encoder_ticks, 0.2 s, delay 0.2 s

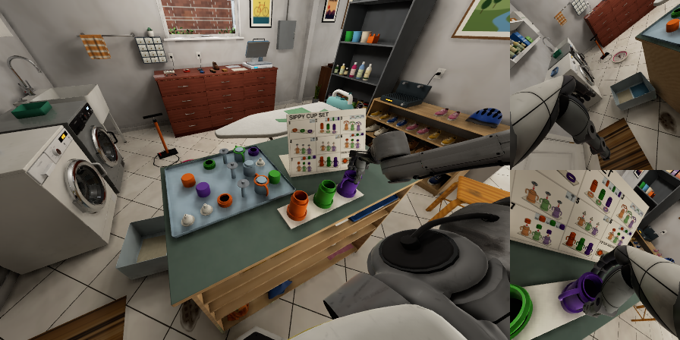R joints 43 121 -87 127 33 -39 104, 411 -642 110, -1 -2 -100, 73 -68 1, 58, tips 12 11 134, 26 86 135, 7 86 135, -11 47 60. L joints -14 72 41 134 77 -90 28, 425 524 251, 0 0 -100, -100 0 0, 104, tips 9 10 133, 25 -112 135, 6 -113 135, -11 -113 131. Torso joints 729. Base. Head -27 40. Camera 128 -39 578, 68 -35 -64, -45 -89 0
2537,3420,1061,3492,2424,1607,3234,58,12,11,134,26,86,135,7,86,135,-11,47,60,1893,2870,2520,3571,2928,1029,2367,104,9,10,133,25,-112,135,6,-113,135,-11,-113,131,729,0,0,2048,1741,2504

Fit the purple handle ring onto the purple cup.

2533,3407,1050,3485,2397,1609,3256,43,11,31,132,25,77,135,7,77,134,-11,47,60,1893,2870,2520,3571,2928,1029,2367,104,9,10,133,25,-112,135,6,-113,135,-11,-113,131,729,0,0,2048,1741,2504
